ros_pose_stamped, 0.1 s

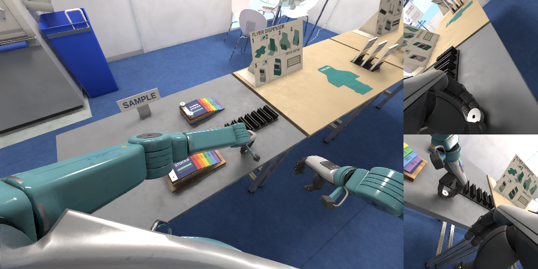R 383 -260 123, 0 0 -100, 95 30 0, 39, tips 15 20 124, 21 74 126, 4 74 125. L 532 -87 17, 0 0 -100, -90 44 0, 20, tips 15 -28 124, 21 -63 126, 4 -64 125. Base. Camera 104 16 637, 60 13 -79, 21 -98 0
right_pose: {position: {x: 0.3829, y: -0.2598, z: 0.1227}, orientation: {x: 0.590, y: 0.807, z: 0.002, w: 0.001}}
right_gripper: {position: 0.0392}
right_thumb: {thumb_x: 0.0146, thumb_y: 0.0198, thumb_z: 0.1240}
right_index: {index_x: 0.0212, index_y: 0.0739, index_z: 0.1257}
right_middle: {middle_x: 0.0040, middle_y: 0.0739, middle_z: 0.1255}
left_pose: {position: {x: 0.5316, y: -0.0867, z: 0.0167}, orientation: {x: -0.529, y: 0.848, z: 0.000, w: 0.001}}
left_gripper: {position: 0.0201}
left_thumb: {thumb_x: 0.0152, thumb_y: -0.0282, thumb_z: 0.1243}
left_index: {index_x: 0.0212, index_y: -0.0629, index_z: 0.1256}
left_middle: {middle_x: 0.0044, middle_y: -0.0637, middle_z: 0.1253}
base: {forward: 0.0000, left: 0.0000, turn_left: 0.000}

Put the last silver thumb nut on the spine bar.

right_gripper: {position: 0.0396}
right_thumb: {thumb_x: 0.0146, thumb_y: 0.0197, thumb_z: 0.1240}
right_middle: {middle_x: 0.0041, middle_y: 0.0747, middle_z: 0.1258}
left_pose: {position: {x: 0.5316, y: -0.0867, z: 0.0177}, orientation: {x: -0.529, y: 0.848, z: 0.000, w: 0.001}}
left_gripper: {position: 0.0045}
left_thumb: {thumb_x: 0.0162, thumb_y: -0.0382, thumb_z: 0.1223}
left_index: {index_x: 0.0213, index_y: -0.0559, index_z: 0.1236}
left_middle: {middle_x: 0.0044, middle_y: -0.0597, middle_z: 0.1243}
base: {forward: 0.0001, left: -0.0002, turn_left: 0.000}
